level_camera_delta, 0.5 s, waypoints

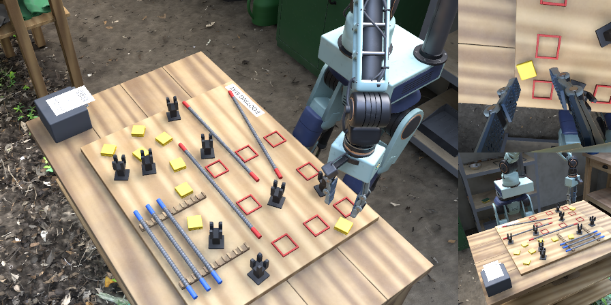R 260 939 717, -1 100 0, -82 0 58, 52. Base. Camera 1893, 0 73 68, 100 0 0

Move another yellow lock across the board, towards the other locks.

R516542496500496500500 B500500500
